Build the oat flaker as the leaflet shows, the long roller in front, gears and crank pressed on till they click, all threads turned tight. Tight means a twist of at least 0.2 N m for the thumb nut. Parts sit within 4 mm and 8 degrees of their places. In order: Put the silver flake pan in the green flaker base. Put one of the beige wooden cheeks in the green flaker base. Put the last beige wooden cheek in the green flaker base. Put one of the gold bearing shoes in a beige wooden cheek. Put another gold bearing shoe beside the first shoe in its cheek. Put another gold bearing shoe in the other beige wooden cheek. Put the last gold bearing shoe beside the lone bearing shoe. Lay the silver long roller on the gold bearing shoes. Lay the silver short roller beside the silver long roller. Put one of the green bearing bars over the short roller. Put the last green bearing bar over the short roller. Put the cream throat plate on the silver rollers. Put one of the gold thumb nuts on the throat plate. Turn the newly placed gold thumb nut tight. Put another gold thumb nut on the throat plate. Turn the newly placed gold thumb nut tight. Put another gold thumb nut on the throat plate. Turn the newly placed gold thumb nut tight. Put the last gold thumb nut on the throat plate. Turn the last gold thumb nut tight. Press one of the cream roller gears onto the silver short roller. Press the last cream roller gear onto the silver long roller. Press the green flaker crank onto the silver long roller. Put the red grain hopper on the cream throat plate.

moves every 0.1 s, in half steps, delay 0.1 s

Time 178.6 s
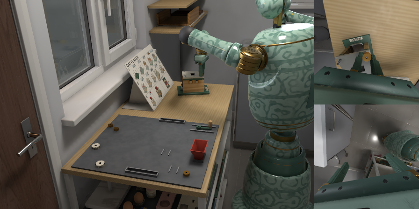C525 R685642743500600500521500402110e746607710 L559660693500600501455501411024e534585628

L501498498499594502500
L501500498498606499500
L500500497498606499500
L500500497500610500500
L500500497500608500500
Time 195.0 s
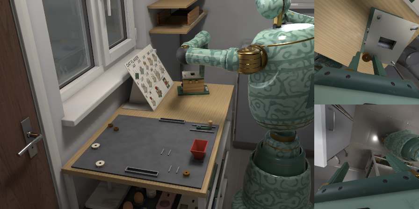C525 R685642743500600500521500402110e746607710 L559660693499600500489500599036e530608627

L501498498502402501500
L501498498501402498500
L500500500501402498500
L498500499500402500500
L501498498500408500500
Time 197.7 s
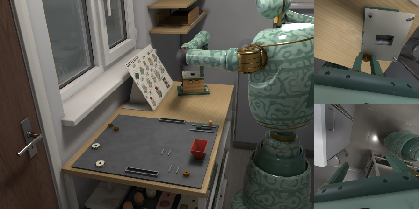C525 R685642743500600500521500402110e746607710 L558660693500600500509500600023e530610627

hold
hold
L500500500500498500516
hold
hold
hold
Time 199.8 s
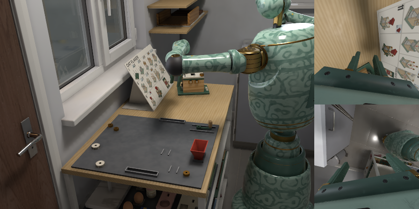C525 R685642743500600500521500402110e746607710 L515660658482598513426478563038e516606582

L421514435515454504500
L421514435516452502500
L418512436519452502500
L417512435519454502500
L421512435519456502500
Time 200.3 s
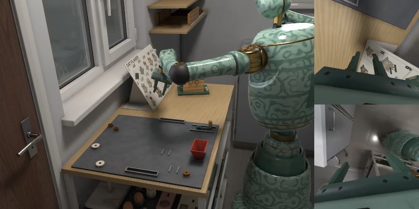C525 R685642743500600500521500402110e746607710 L492664640473595518407470519038e519609560

L421514435520454500500
L419514434522454501500
L419512434522454501500
L421512435523456500500
L419512434524456498500
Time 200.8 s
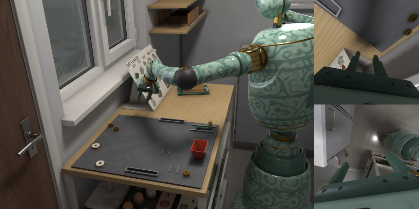C525 R685642743500600500521500402110e746607710 L470668622465591523408471472038e524609547

L419512434524456498500
L419512434527456498500
L421514435527458498500
L421514435527458498500
L427518440527460498500
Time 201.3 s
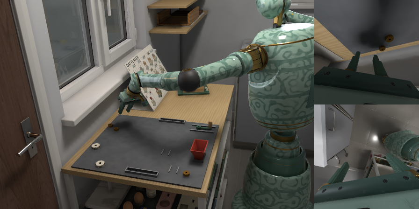C525 R685642743500600500521500402110e746607710 L447672604457586528428486432038e526610543

L439524451522466497500
L458532476517478498500
L476538499508488499500e491512526
L490526507
hold
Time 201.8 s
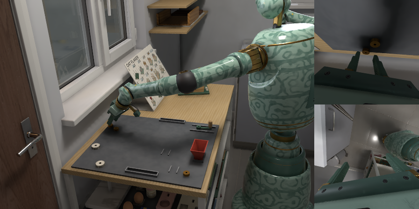C525 R685642743500600500521500402110e746607710 L434680596452582531445500416038e524614548

hold
hold
hold
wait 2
L493510510502500501500
L484522515
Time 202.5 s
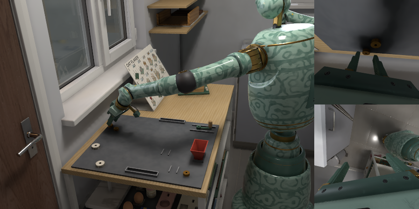C525 R685642743500600500521500402110e746607710 L434680596452582531445500416038e523614549

L483524512
L488520509
L495510504
hold
hold
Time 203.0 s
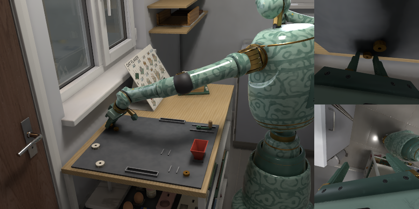C525 R685642743500600500521500402110e746607710 L431685599452582532445500416038e521618556

L501500498500500500462
hold
hold
L500498500
L503496500
L513484500
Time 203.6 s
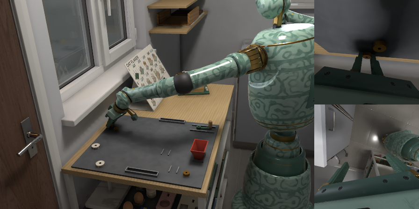C525 R685642743500600500521500402110e746607710 L431686599452582532445500416024e521618556

L529470502
L554466521
L577470543
L586474555501500498500
L588472559
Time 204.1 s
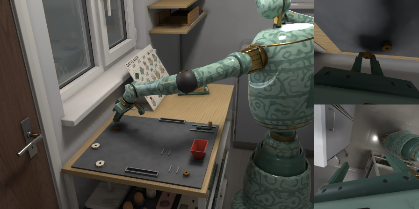C525 R685642743500600500521500402110e746607710 L442679603451582531446499416024e525612546

L590472560
L589474562
L586474562
L586474565500498500500
L585472567
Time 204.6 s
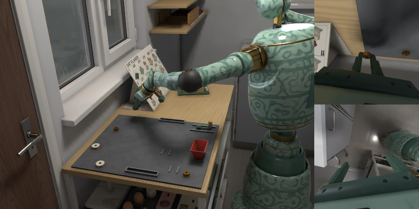C525 R685642743500600500521500402110e746607710 L469671621451581531446500416024e527610542

L582472567
L581474569e479500542
L580472570e475496549
L577472573
L576474575
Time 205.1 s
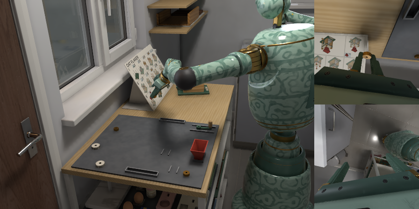C525 R685642743500600500521500402110e746607710 L489664638451581531447500415024e522610550

L575472577500498500500
L571472579
L570474580
L566472582
L563474583
